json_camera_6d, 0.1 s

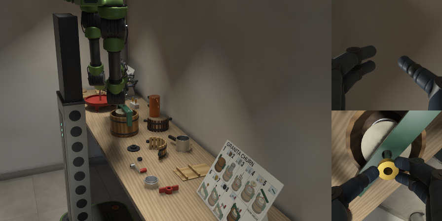R -279 -91 2280, -3 95 32, -36 29 -89, 20, tips 0 -19 145, 12 18 145, -12 18 146. L -229 -230 2513, 84 -36 -41, 54 60 59, 30, tips 0 24 145, 12 -22 146, -12 -23 146. Base. Camera 1753, 2 -94 -34
{"right": {"position": [-0.279, -0.091, 2.280], "rotation": [0.932, 0.146, -0.332, -0.361, 0.288, -0.887], "gripper": 0.020, "thumb": [0.000, -0.019, 0.145], "index": [0.012, 0.018, 0.145], "middle": [-0.012, 0.018, 0.146]}, "left": {"position": [-0.229, -0.230, 2.513], "rotation": [-0.037, 0.715, -0.698, 0.545, 0.600, 0.586], "gripper": 0.030, "thumb": [0.000, 0.024, 0.145], "index": [0.012, -0.022, 0.146], "middle": [-0.012, -0.023, 0.146]}, "base": [0.000, 0.000, 0.000]}

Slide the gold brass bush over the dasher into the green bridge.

{"right": {"position": [-0.278, -0.091, 2.281], "rotation": [0.932, 0.146, -0.332, -0.361, 0.288, -0.887], "gripper": 0.005, "thumb": [0.000, -0.008, 0.141], "index": [0.012, 0.010, 0.142], "middle": [-0.012, 0.009, 0.143]}, "left": {"position": [-0.229, -0.230, 2.512], "rotation": [-0.037, 0.715, -0.698, 0.545, 0.600, 0.586], "gripper": 0.030, "thumb": [0.000, 0.024, 0.145], "index": [0.012, -0.023, 0.146], "middle": [-0.012, -0.022, 0.146]}, "base": [0.000, 0.000, 0.000]}
